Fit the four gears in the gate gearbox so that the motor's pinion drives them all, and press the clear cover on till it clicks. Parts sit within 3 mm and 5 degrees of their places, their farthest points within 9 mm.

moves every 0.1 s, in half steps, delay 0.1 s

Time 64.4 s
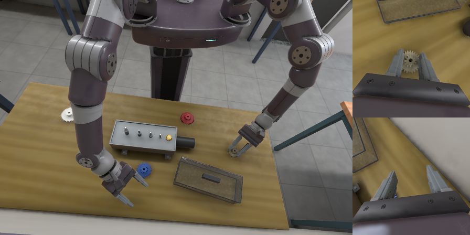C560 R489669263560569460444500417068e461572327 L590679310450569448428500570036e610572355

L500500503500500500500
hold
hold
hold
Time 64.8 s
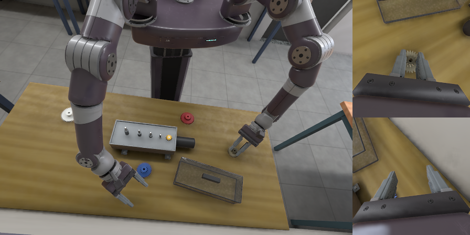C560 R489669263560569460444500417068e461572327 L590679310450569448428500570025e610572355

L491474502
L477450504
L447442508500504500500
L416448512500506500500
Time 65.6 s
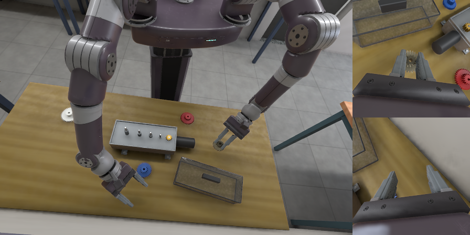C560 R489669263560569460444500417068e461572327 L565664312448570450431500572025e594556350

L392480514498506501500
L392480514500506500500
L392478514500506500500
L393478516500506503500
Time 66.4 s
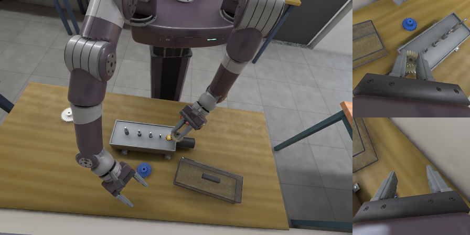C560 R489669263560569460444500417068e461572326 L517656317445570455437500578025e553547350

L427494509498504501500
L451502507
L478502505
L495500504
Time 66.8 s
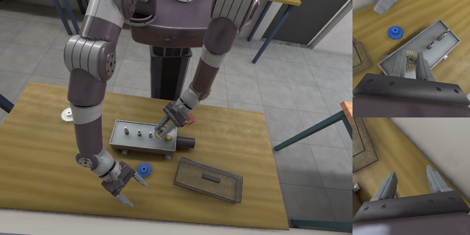C560 R489669263560569460444500417068e461572326 L502656319443570456439500579025e540547354

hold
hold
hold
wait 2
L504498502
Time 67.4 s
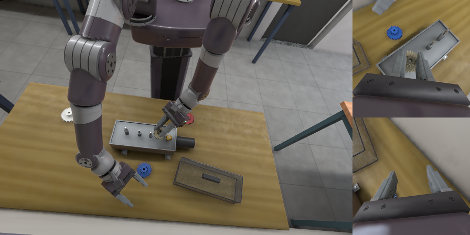C560 R489669263560569460444500417068e461572326 L502656319443569456439500579025e539547354

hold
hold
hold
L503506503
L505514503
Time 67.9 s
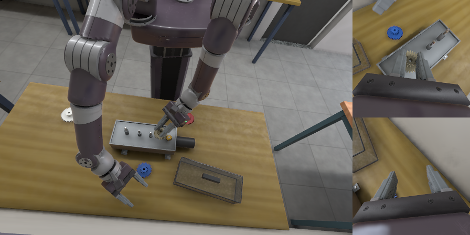C560 R489669263560569460444500417068e461572326 L502656319443569456439500579025e539547354

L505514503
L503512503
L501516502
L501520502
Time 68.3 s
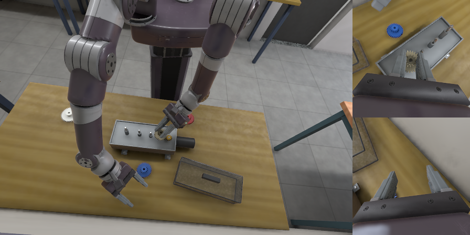C560 R489669263560569460444500417068e461572326 L503659319443569456439500579025e540551354

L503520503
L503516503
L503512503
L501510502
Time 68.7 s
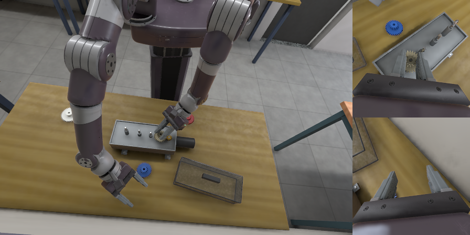C560 R489669263560569460444500417068e461572326 L503664319443569456439500579025e539555353

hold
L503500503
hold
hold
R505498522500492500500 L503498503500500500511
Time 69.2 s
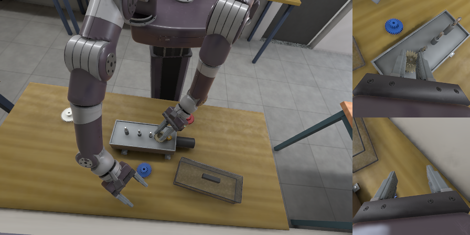C560 R489669263560569460444500417068e461572326 L503665319443569456439500579025e539557353

R509498542501484502500 L505496503
R512500558500476503500 L513482513
R514500567500472503500 L525470524500502500509
R513500572501470502500 L539476541500512500500
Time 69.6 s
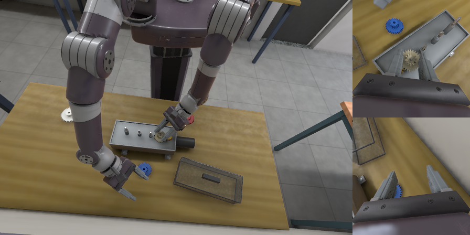C560 R490669270563570466453499412068e460570327 L504664320443569456439500579036e540555353

R513500569503472503500 L553488557500526500509
R512502558503476503500 L563498567500532500500
R510500544501482502500 L571508573501532502509
R505500525500490500500 L574512576501532502500
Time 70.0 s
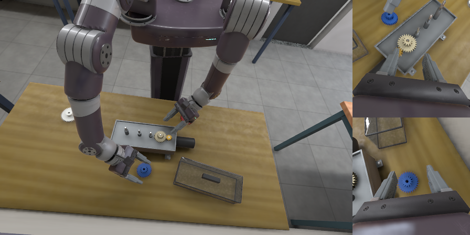C560 R492670284567572480472499404068e460567327 L514661331438570465451501587054e551552351

R502498512 L574514576501532502508
L569520573500532500500e592528489
L559526565500528500500e582532492
L543532545500518500500e557536494
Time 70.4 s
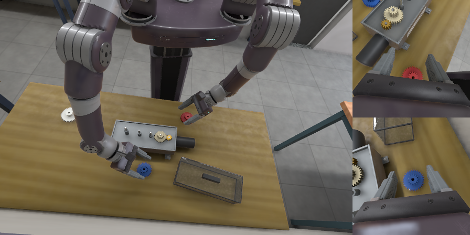C560 R493670287567572483476499403068e459566328 L528664345431569478470500595071e570556348

L526534525
L512522514
L502506506500502500500
hold
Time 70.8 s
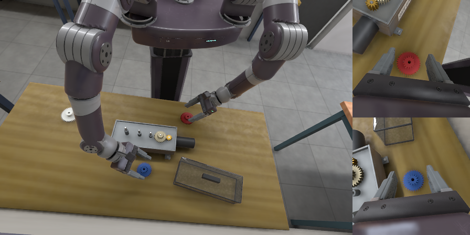C560 R493670287567572483476499403068e459566328 L536671353429569486480500598071e579563348

hold
R501498502
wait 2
R503498500
hold
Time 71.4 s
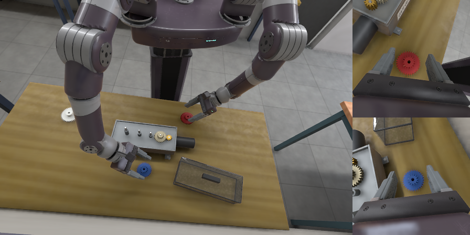C560 R493670287567572483476499403068e459567328 L536671353429569486481500598071e579563348

hold
hold
R503514503501500502500
R504528505503500500480
R504532505
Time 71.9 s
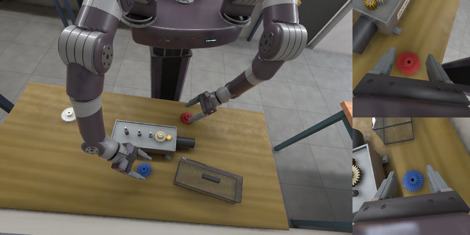C560 R493672287567572483476500403068e460568327 L536671353429569486481500598071e579563348

R501526504500500500480
R501518504
R501510502
hold
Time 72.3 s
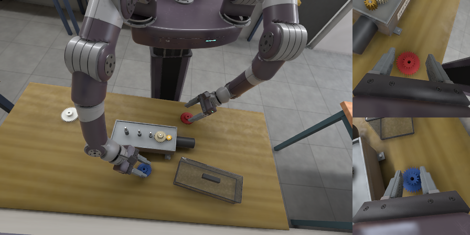C560 R494678287568572484476501403040e460574328 L536671353429569486481500598071e579563348

hold
R500498503498500501460
hold
R500498503500500500500
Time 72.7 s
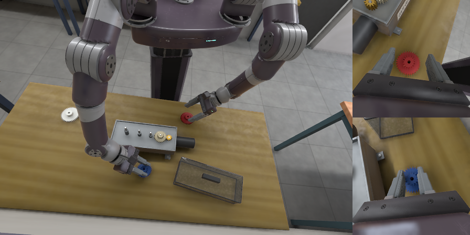C560 R494678287567572484476500403030e460575328 L536671353429569486481500598071e579563348

R501498502
hold
hold
R501476504
R502454506
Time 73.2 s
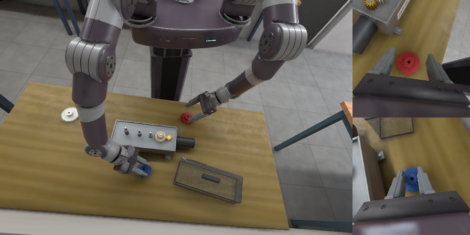C560 R494678287567572484476501403030e460575328 L536671353429569486481500598071e579563348

R503432516500498500500
R506420532
R508422550502496499500
R512434568
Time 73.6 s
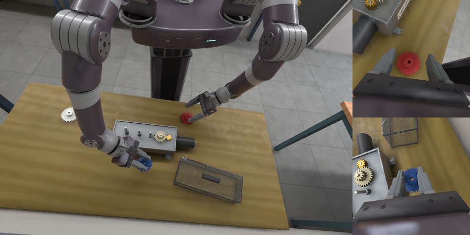C560 R494663292567572483476500403030e460560328 L536671353429569486481500598071e579563348

R514450582502496499500
R514464589502494499500
R514474589
R514482582502496499500
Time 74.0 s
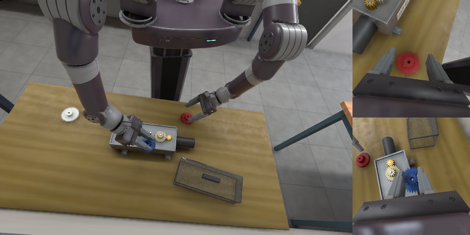C560 R496654309568572485479500402030e460546333 L536671353429569486481500598071e579563348

R510492565
R507502546
R505504525
hold
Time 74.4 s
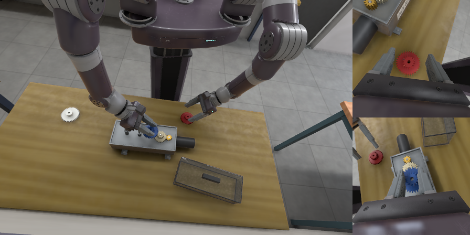C560 R498653321568572486480501402030e459543337 L536671353429569486481500598071e579563348

hold
R500508503500498500500
R500516503
R500516503
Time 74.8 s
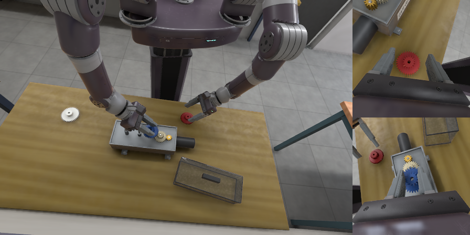C560 R498655321568572487481501402030e459544336 L536671353429569486481500598071e579563348

R500514503
R500516503
R501522504
R501520502
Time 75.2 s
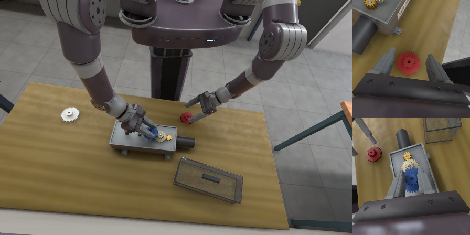C560 R498659321568572487481501402030e458548336 L536671353429569486481500598071e579563348

R501516502
R500512503
R501508504
R501504502
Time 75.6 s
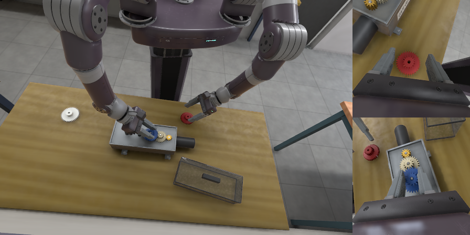C560 R498662321568572487481501402030e458552335 L536671353429569486481500598071e579563348

hold
hold
L500514500
L499528498500498500480
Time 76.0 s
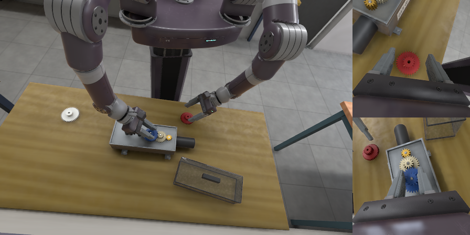C560 R498663321568572487481501402030e458552335 L536671353429569486481500598071e579563348

L498530501
L500526503500500500489
L501518502
L501510502
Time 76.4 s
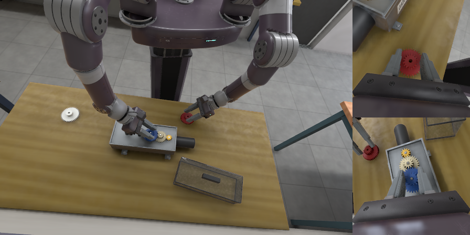C560 R498663321568572487481501402030e458552335 L535677353429569486481500598043e578569348

L501504502
hold
hold
R501498504500500500511 L500498503500500500460
L500498503500500500460
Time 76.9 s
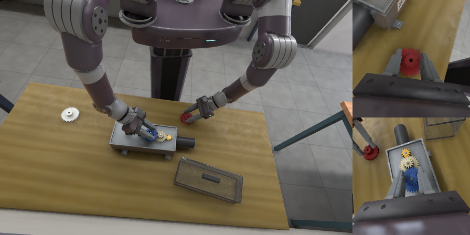C560 R498663321568572487481501402030e458552335 L536679353429569486481500598043e578571348

L501498502500500500465
R501498502
hold
hold
R498472501500506500500 L500474503
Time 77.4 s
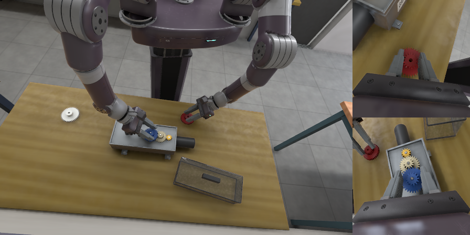C560 R498663321568572487481501402041e458552335 L536679352429569486481500598034e578571348

R493446501500512500500 L494448499
R475432508500522500500 L480426491
R456434513500528500503 L463418481
R442454517499534498500 L442428470
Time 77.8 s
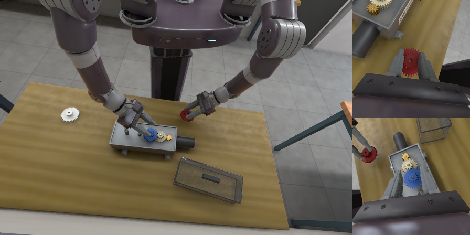C560 R495654321566572481472501404041e457543338 L534669351430570486480500598034e575561348

R433480519499536498504 L426446460501502502500
R422500518500538500500 L415462454
R411512522500538500500 L412474451498502501500
R407518525500538500500 L412480451
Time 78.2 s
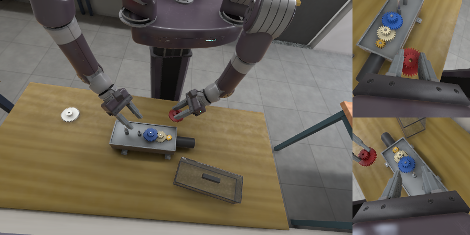C560 R480648324559572463447500415046e445537348 L519657343430570487481499598034e559548349

R406518528500538500505e424522553 L412480451
R405518530498538501500 L412480451
R404520528498538501503 L414482452498502501500
R404520528500540500500 L418484454
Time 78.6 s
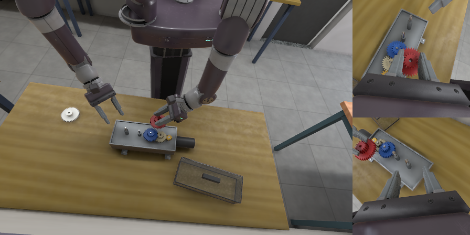C560 R456652330545571446424500436054e429542360 L496653331429570488483499598034e544545351

R402520529500540500500 L425488456
R402520529500538500500 L442496465500500500500
R401520531500538500505 L462504477
R401520531501538502500 L484504487
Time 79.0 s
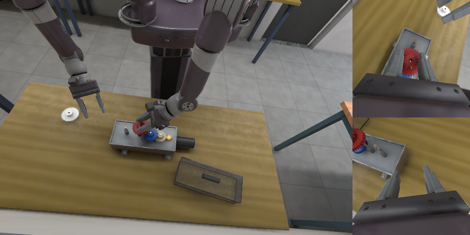C560 R435657336529570435408501460060e418547373 L481651322429570489484499599034e536546352

R401520531500540503500 L497502497
R405520530498540501500
R412522529500538500504
R421524524500536500500
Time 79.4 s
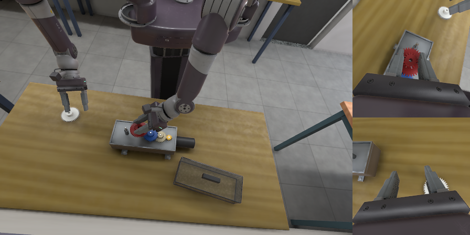C560 R416661341512570429401500484059e412552385 L480652321429569489483499599034e534548352

R431528521501532502500 L501498502
R450534518501520502500
R469536513501510502500
R485522507
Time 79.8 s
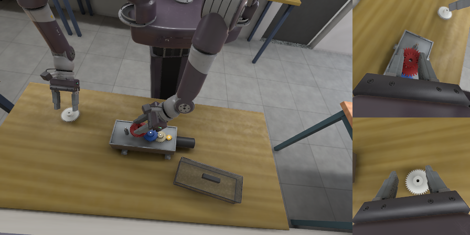C560 R401668345497570428400501505063e410558390 L480652321429570489483499599034e534548352

R495506504
hold
hold
L501502502
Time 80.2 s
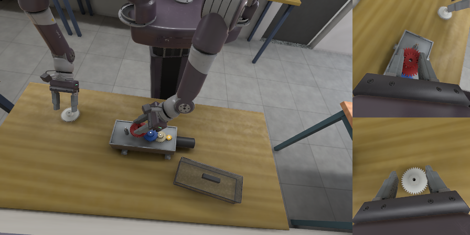C560 R399670346495570429400500507063e409561390 L480652321429570489483499599034e534548352

L500508503500502500500
L501510504
L503510503
L501516502
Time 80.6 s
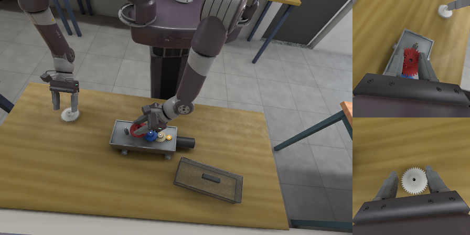C560 R399670346495570429400500507063e409561390 L480654321429570489484499599034e534550352

L501522502
L503522500
L503516500
L503512500
